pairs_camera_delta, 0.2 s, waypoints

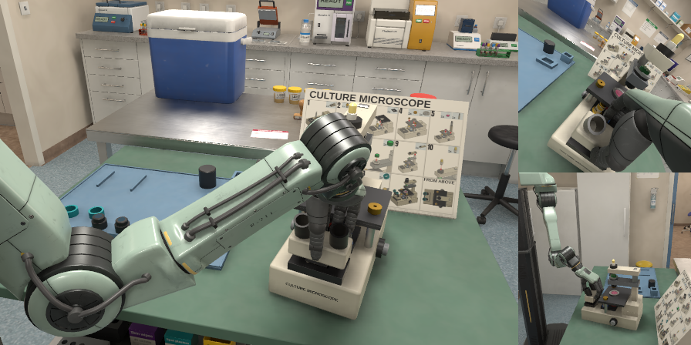R 112 118 721, -5 88 46, 39 -41 82, 48, tips 20 22 149, 27 89 150, 5 89 150, -16 89 145. Camera 561, 3 -89 -45

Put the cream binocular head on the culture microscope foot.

position x=+0 y=+3 z=+2 rotation rx=+0.3 ry=+0.0 rz=+0.4 grip=-15 thumb thumb_x=+0 thumb_y=+32 thumb_z=-8 index index_x=+0 index_y=-18 index_z=-4 middle middle_x=+0 middle_y=-9 middle_z=-2 ring ring_x=+0 ring_y=-5 ring_z=-1
